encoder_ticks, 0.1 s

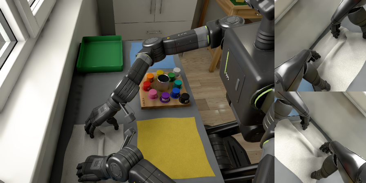R joints 85 4 -76 78 40 -75 54, 601 102 15, 1 1 -100, 95 31 1, 84, tips 15 -4 124, 21 95 126, 4 95 126, -13 96 122, -28 96 106. L joints 92 58 -87 99 64 -52 33, 598 265 14, 1 0 -100, -96 28 -1, 95, tips 15 12 123, 21 -97 125, 4 -100 125, -13 -97 122, -28 -97 106. Torso joints 152. Base. Camera 476 502 687, -1 -67 -74, -100 1 0
3011,2089,1181,2932,2502,1197,2667,84,15,-4,124,21,95,126,4,95,126,-13,96,122,-28,96,106,3098,2708,1056,3176,2780,1455,2420,95,15,12,123,21,-97,125,4,-100,125,-13,-97,122,-28,-97,106,152,0,0,2048

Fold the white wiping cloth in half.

3008,2092,1180,2938,2502,1194,2669,90,15,-4,125,21,99,126,4,103,125,-13,99,122,-28,99,105,3097,2711,1056,3180,2781,1454,2420,96,16,9,123,21,-101,125,4,-108,124,-13,-101,121,-28,-101,104,152,0,0,2048
